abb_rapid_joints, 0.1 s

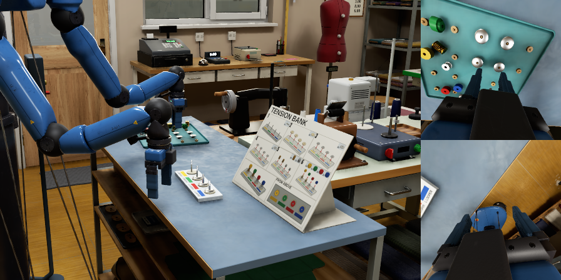R joints -9 23 91 0 -114 9, 555 -139 102, 0 0 -100, 0 -100 0, 94. L joints 62 26 79 0 -106 -26, 321 662 65, 0 -1 -100, 59 -81 1, 40. Torso joints 745. Base. Camera 1058 -1392 652, -26 92 -29, 96 27 1
T_ROB_R: MoveAbsJ [-9.1,23.1,90.9,0.0,-114.0,9.1], vmax, fine, tool0;
T_ROB_R: g_MoveTo 94.0;
T_ROB_L: MoveAbsJ [61.9,26.0,79.4,0.5,-105.9,-25.7], vmax, fine, tool0;
T_ROB_L: g_MoveTo 39.9;
Set_torso [745.4];
Set_base [0.0,0.0,0.0];

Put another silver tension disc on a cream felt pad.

T_ROB_L: MoveAbsJ [64.4,28.9,73.7,0.1,-102.8,-28.2], vmax, fine, tool0;
